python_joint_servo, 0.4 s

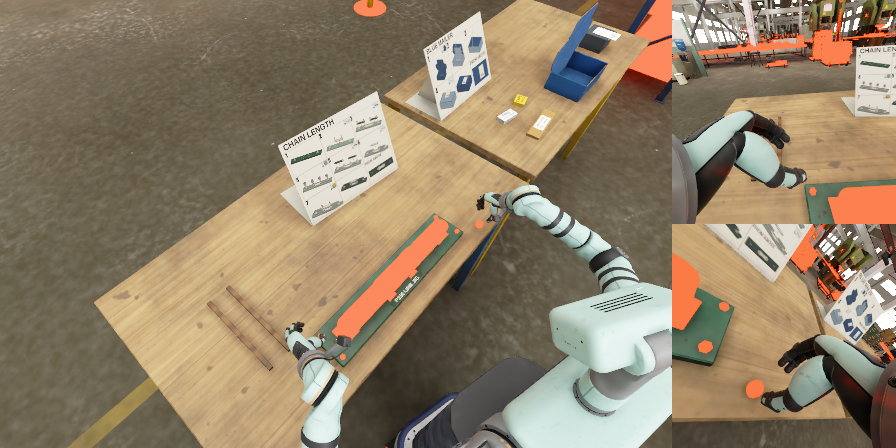R joints 39 56 -12 105 72 -105 76, 561 -355 917, 0 0 -100, 97 -25 0, 40, tips 13 13 105, 18 66 105, 4 65 105. L joints 15 64 24 130 91 -98 110, 469 348 1050, 36 -53 -76, -82 -57 1, 41, tips 12 -12 105, 18 -66 106, 4 -66 106. Torso joints 209. Base. Camera 169 466 1916, 50 -31 -81, -53 -85 0
right.servo_j([0.675, 0.985, -0.213, 1.835, 1.263, -1.836, 1.324])
right.gripper.move(0.040)
right.move_thumb(0.013, 0.013, 0.105)
right.move_index(0.018, 0.066, 0.105)
right.move_middle(0.004, 0.065, 0.105)
left.servo_j([0.262, 1.123, 0.422, 2.266, 1.590, -1.709, 1.914])
left.gripper.move(0.041)
left.move_thumb(0.012, -0.012, 0.105)
left.move_index(0.018, -0.066, 0.106)
left.move_middle(0.004, -0.066, 0.106)
torso.move(0.209)
base.move(0.000, 0.000, 0.000)

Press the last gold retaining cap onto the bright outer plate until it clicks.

right.gripper.move(0.041)
right.move_thumb(0.013, 0.012, 0.105)
right.move_index(0.018, 0.066, 0.106)
right.move_middle(0.004, 0.066, 0.105)
left.servo_j([0.266, 1.124, 0.414, 2.270, 1.583, -1.710, 1.922])
left.gripper.move(0.042)
